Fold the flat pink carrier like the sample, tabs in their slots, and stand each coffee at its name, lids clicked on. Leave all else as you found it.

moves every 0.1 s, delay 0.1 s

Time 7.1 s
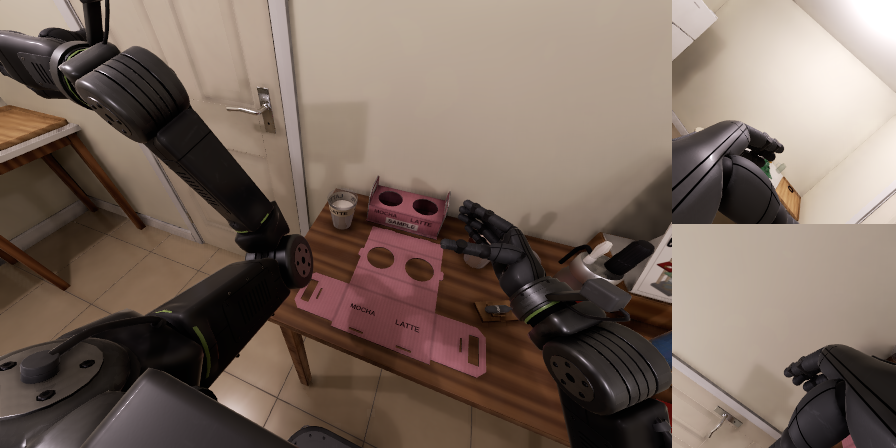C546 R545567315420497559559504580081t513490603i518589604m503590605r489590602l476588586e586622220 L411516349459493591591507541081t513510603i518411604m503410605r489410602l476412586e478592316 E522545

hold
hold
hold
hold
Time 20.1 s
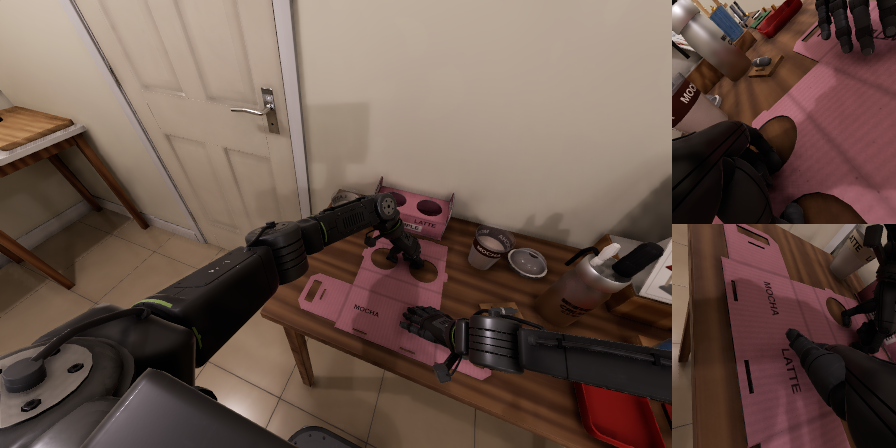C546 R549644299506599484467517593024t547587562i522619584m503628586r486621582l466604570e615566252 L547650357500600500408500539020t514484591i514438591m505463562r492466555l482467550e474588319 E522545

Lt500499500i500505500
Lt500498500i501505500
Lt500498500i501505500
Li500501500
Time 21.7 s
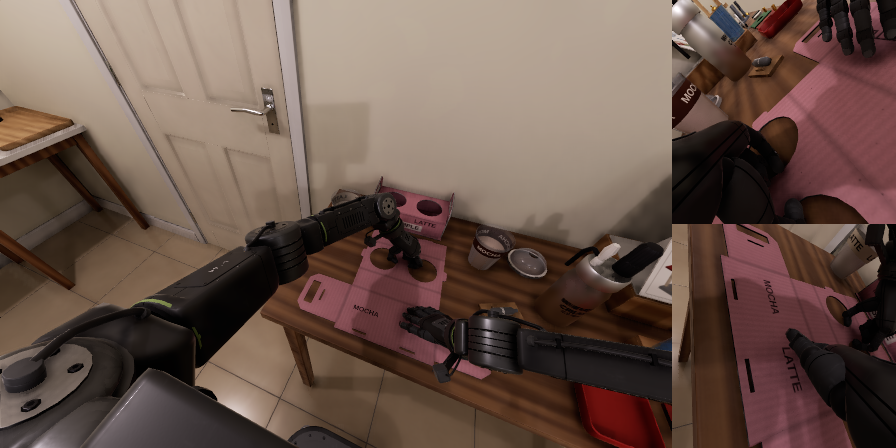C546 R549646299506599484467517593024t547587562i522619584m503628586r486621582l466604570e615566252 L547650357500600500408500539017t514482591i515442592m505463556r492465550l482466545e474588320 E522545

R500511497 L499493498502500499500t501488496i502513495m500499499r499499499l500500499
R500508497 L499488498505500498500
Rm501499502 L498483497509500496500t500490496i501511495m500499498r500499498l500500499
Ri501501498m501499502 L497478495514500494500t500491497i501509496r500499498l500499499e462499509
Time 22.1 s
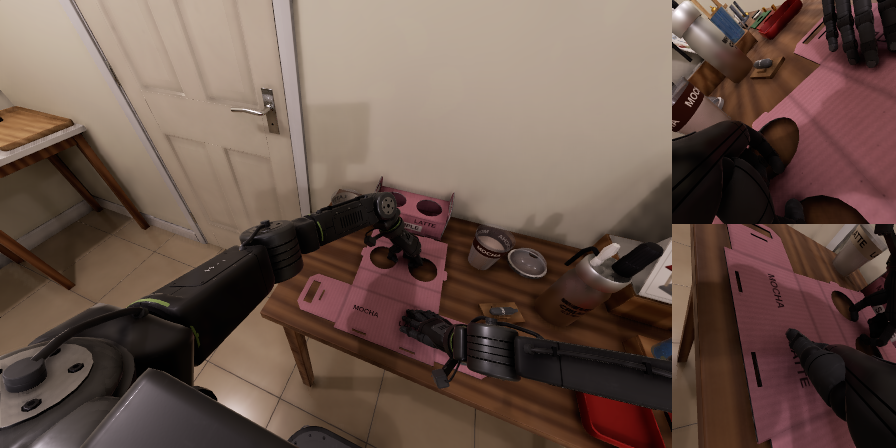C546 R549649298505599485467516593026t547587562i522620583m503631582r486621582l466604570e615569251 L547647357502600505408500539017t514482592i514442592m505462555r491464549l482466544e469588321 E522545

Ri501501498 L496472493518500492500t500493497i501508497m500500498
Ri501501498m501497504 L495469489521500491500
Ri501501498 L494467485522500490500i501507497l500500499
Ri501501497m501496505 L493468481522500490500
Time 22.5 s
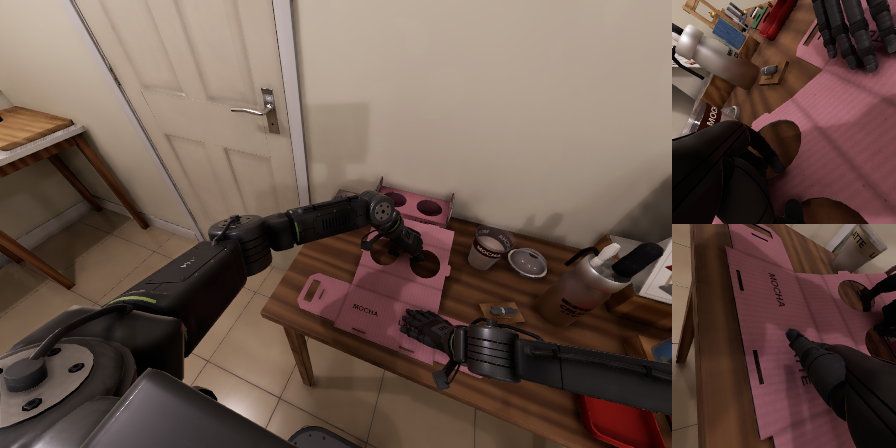C546 R549649298505599486467515593026t547587562i522620583m504632582r486621582l466604570e615569251 L546639355509597524408499538017t514482592i514442592m505462553r492464547l482465543e458587323 E522545

L492470478522500490500
Ri500501497m501495506 L491473476521501491500
Ri500501497 L491476475520501491500
Ri500501496m501494507 L491480476518501492500
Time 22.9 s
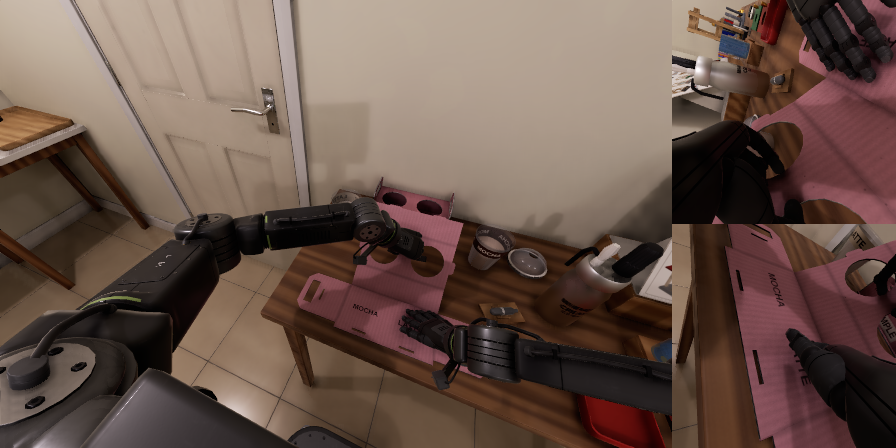C546 R549649298505599486467515593026t547587562i522620583m504632582r486621582l466604570e615569251 L543629349520584550408499538017t514482592i514442592m505462553r492464547l482465542e441587323 E522545

Rm501493508 L493485480515500494500t501492497i502509496
Ri500501497 L498494493505500498500t500493497i501507497
Ri500500501m501492509 L503504506495500502500t500492497i501509496
Ri500501501 L507512516486500505500t500490496i501510495
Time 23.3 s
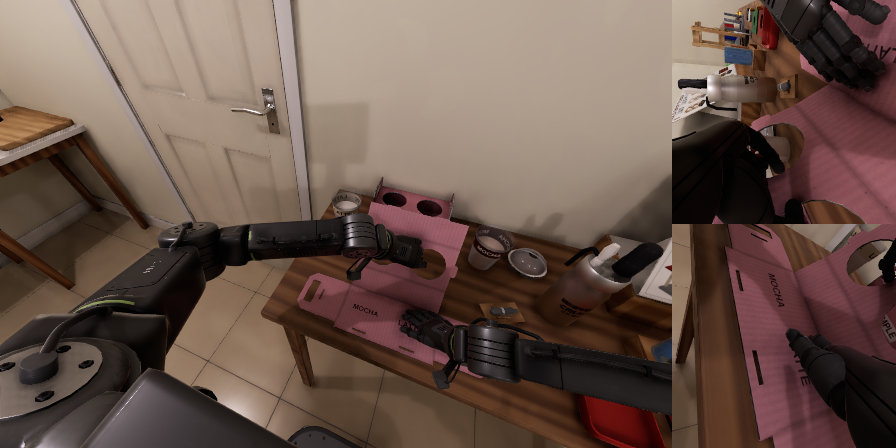C546 R549649299505599486467515593026t547587562i523621579m504631583r486621582l466604570e615569251 L542625345524577559408499538017t514482592i514442592m505462553r492464547l482465542e437589321 E522545

Ri500499502m501491509 L509517520482500507500t501489495i502511494
Rm501491509 L508520520480500508500t501488495i502513494
Rm500490510 L508522519480500509500t501486494i502514493
Rm500491509 L507523517480500508500i503515493
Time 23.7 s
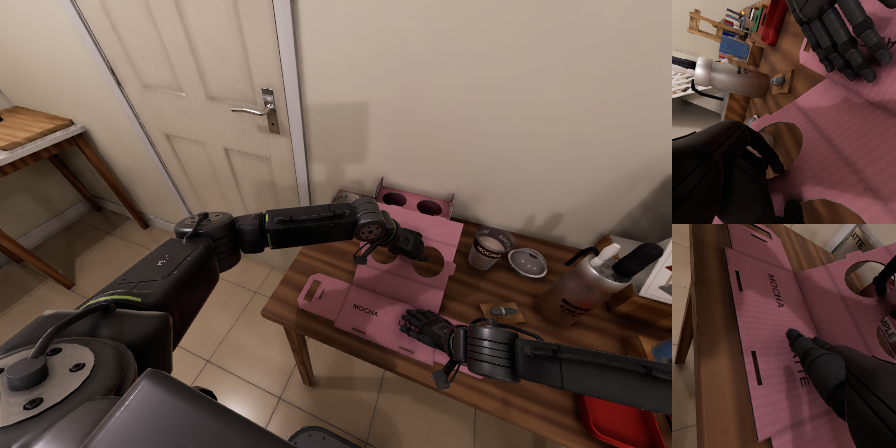C546 R549649299505599486467515593025t547587562i523620581m504630584r486621582l466604570e615569251 L545633352516590539408500539017t514482591i514442592m505462553r492464547l482465542e447586324 E522545

L506523515481500508500
Rm500491510 L504522511482500507500
L503519508486500506500
Rm501490510 L502512504491500503500
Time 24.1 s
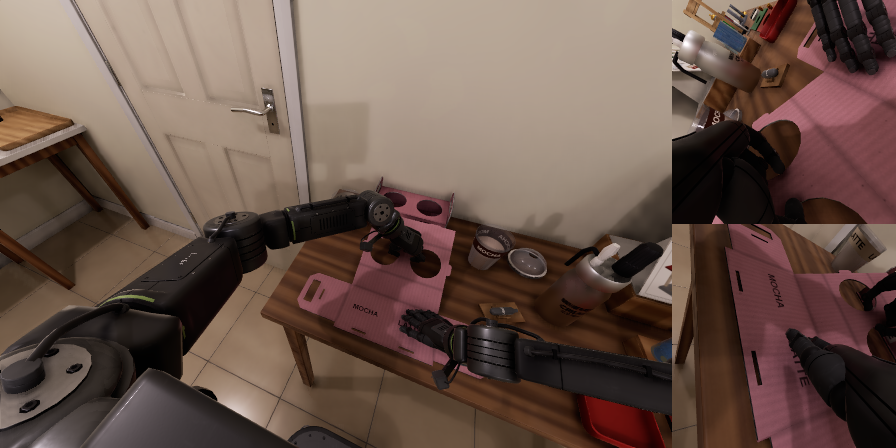C546 R549649299505599486466515593025t547587562i523620581m504630584r486621582l466604570e615569251 L546641356508598519408500539017t515482591i515442592m505462553r492464547l482465542e458586324 E522545

Rm501489511
hold
R500503498
hold
Rm499490511 Lt500486495i502514493
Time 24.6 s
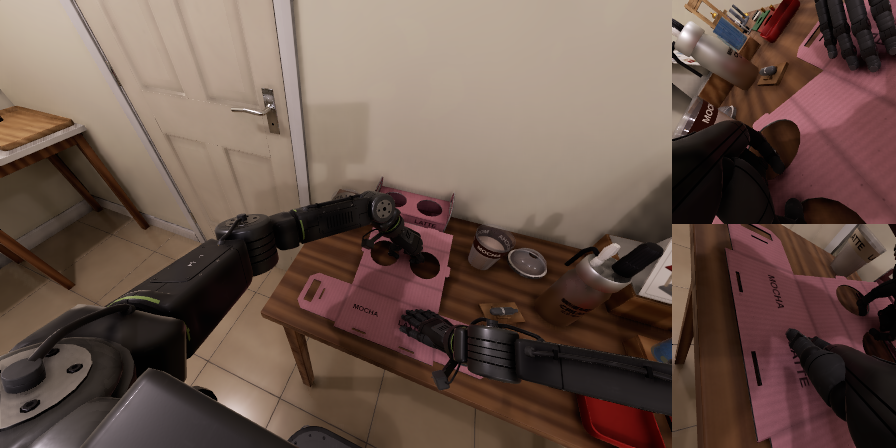C546 R549648299505599487466514593025t547587562i523620581m504629585r486621582l466604570e615569251 L547642356507599516408500539017t514482591i515442592m505462553r492464547l482465542e461587323 E522545

Lt500493498i501507497
Rm499489511 Lt500501500i501500500
Rm499488511 Li500499500
Rm499488511 Lt500502500i500498500
Rm499489510 Lt499503500i499497500
Lt499507499i499491499m500501504r500502502l500501503
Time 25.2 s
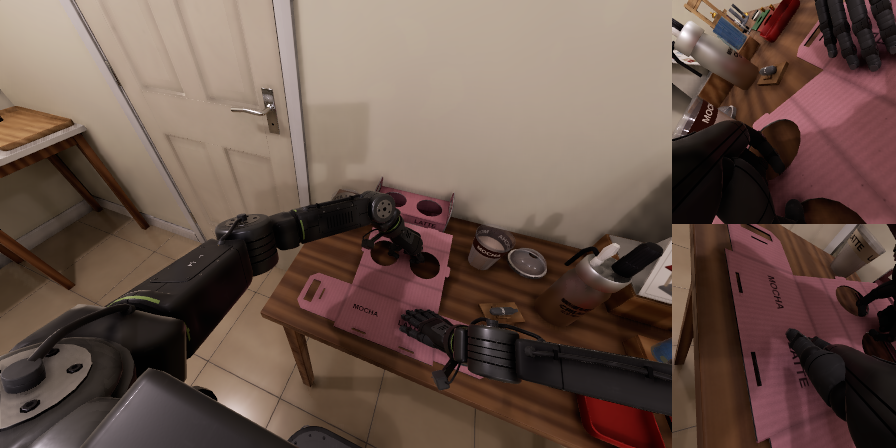C546 R549648299505599487466514593025t547587562i523620581m504629586r486621582l466604570e615569251 L547642356507599516408500539019t514483591i515441592m505462553r492464547l482465542e461587323 E522545

Lt498506499i499491499m500500505r500502505l500501502
Rm499490510 Lm500500506r500501504l501502505
Lt500501500i499498500m500500505r500500503l500501502
Rm499490510 Lm500501504r500500502l501502503
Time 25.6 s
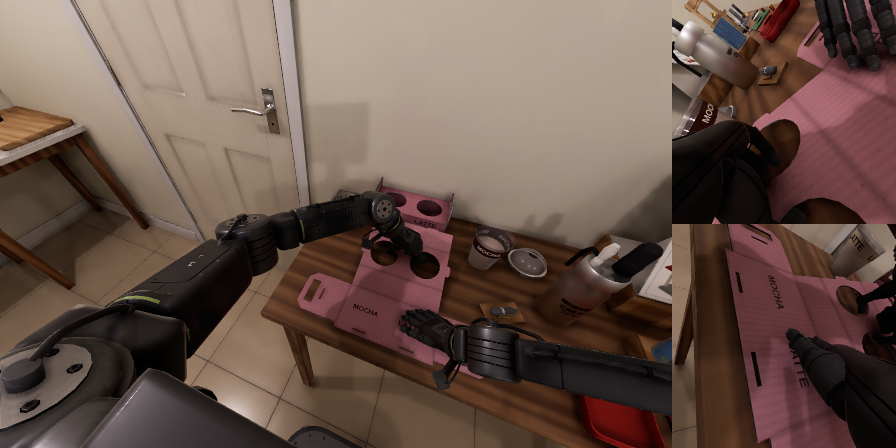C546 R549648299505599487466514593025t547587562i523620581m504629585r486621582l466604570e615569251 L547642356507599516408500539029t512489591i514432591m505463558r492466551l482467546e461587323 E522545

Lm500501503l501501502
Lr500500502
Lm500500501
Lr500500502l500500501
Rm499489510 L499501500501500500500
L500503500503500499500
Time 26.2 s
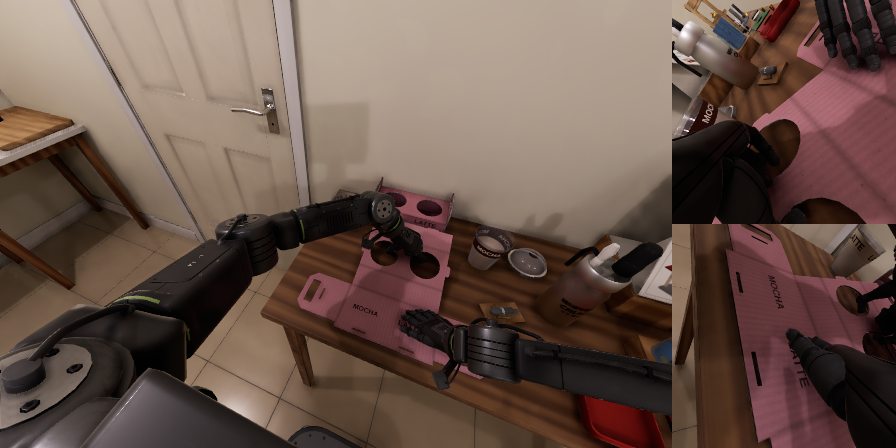C546 R549648299505599487466514593025t547587562i523620581m504629585r486621582l466604570e615569251 L547642356507599516408500539028t513489591i513433592m505464562r492466554l482468549e461587323 E522545

L500505500r500500501l500499501
L500506500503500499500
L500505500
L500503500
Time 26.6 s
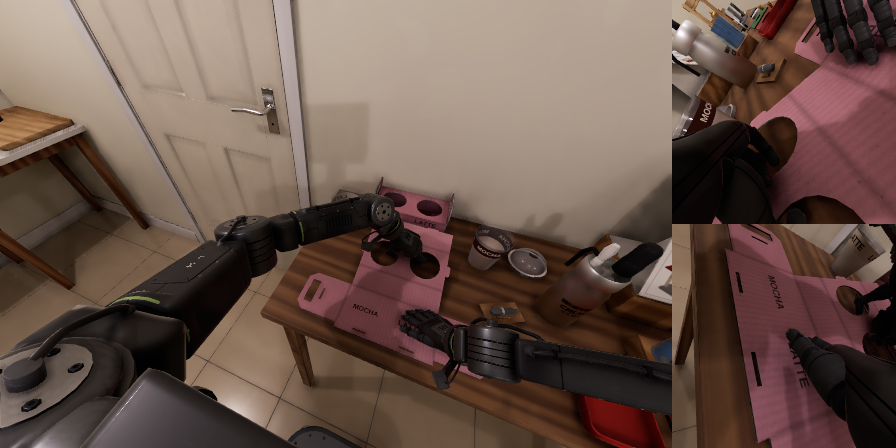C546 R549648299505599487466514593025t547587562i523620581m504629585r486621582l466604570e615569251 L547644356508598519408500539028t513489591i513433592m505464562r492466555l482467550e460588323 E522545

hold
Rm498489511
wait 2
L499499499t500496500i500504500
L498498499t501490500i501509500
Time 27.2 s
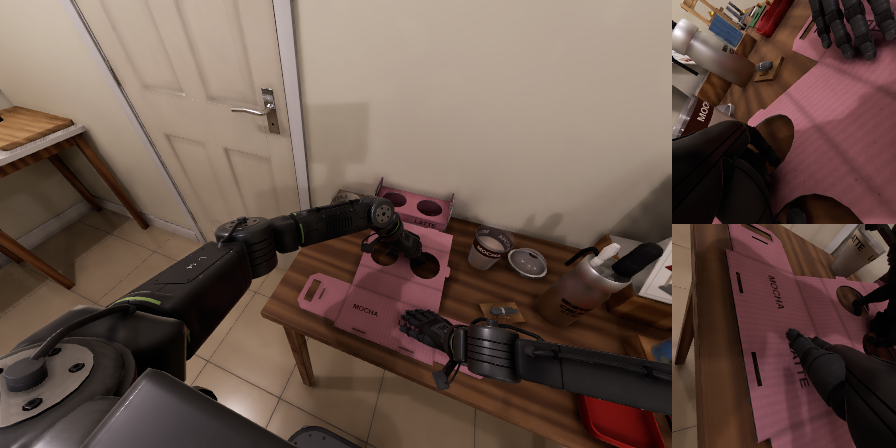C546 R549648299505599487466514593025t547587562i523620581m503629586r486621582l466604570e615569251 L547645357508598519408500539028t513489591i513433592m505464562r492466555l482467550e460588323 E522545

L498498499501500499500t501488500i501512500e498497502
Li501511500
Lt500498500i500501499
R501503499m499489510 L500500499500500500500t500502498i501503497m500500499r500500499l500500499
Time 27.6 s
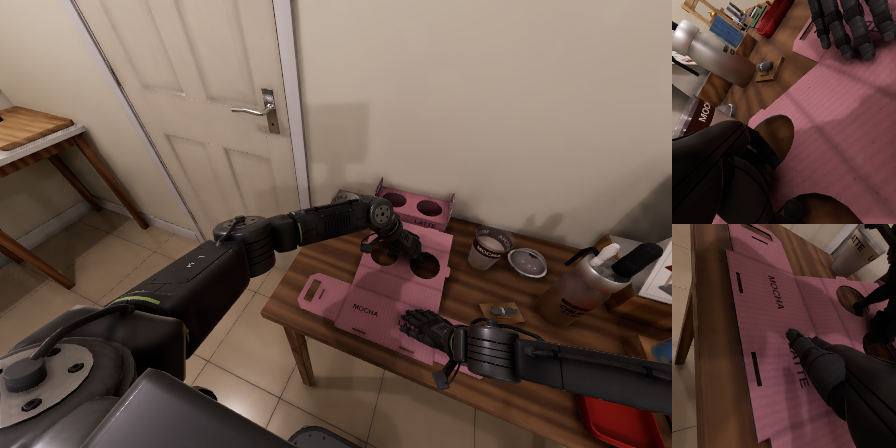C546 R549649299505599487466514593025t547587562i523620581m503629586r486621582l466604570e615569251 L547644356509598520408500539016t514481592i514441593m505464562r492466555l482467550e459587323 E522545

R499496501 Lt500499498i501506496m500500497r500500497l500500498
R497488505 Lt500496498i501509497
R495479508497501499500e496483513 Li501507498m500500497l501500498
R496475511m499492507e496479513 Lt500493498i501508498m500500497r500500498l501499498
